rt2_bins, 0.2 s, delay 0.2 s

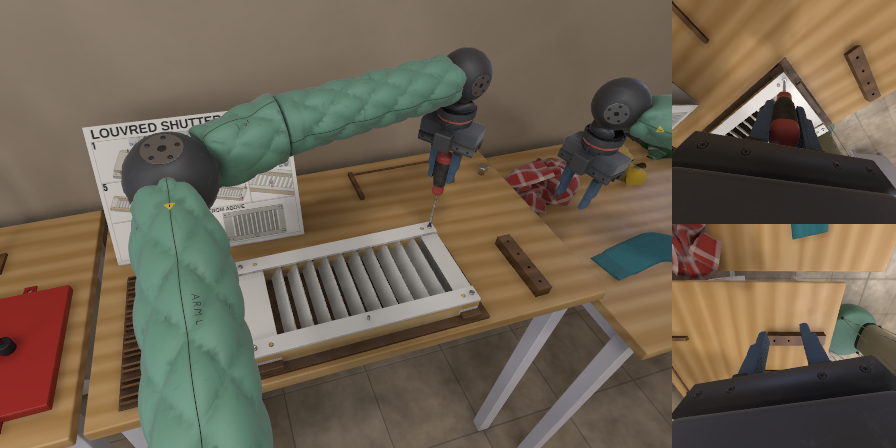R 642 -477 161, 0 0 -100, -97 -23 0, 44. L 739 -215 205, 1 1 -100, -79 -61 -1, 29. Base. Camera 139 193 736, 68 -21 -70, -29 -96 1

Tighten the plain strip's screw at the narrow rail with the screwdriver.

0 128 128 128 128 128 128 154 128 128 132 127 128 150 255 128 128 128
